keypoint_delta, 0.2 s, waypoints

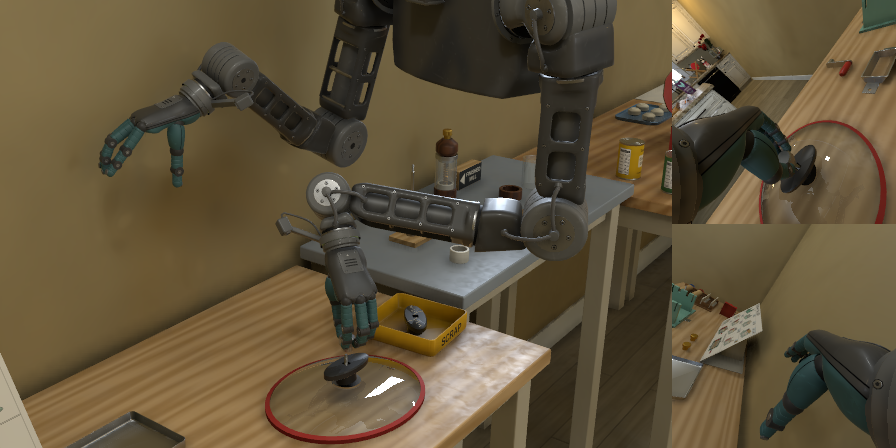R -309 477 1431, -30 94 -16, -81 -34 -48, 96, tips 15 -12 123, 21 106 124, 4 106 125, -13 107 122. L 12 709 1315, -1 100 0, -36 0 93, 17, tips 15 -31 124, 22 -63 126, 3 -64 125, -13 -58 122. Base. Camera 1622, 0 37 93, 100 0 0

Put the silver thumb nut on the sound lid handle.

R499500499502499501501501501 L500509497502499486498500516t502483495i499511496m501506498r500500500 B500500500
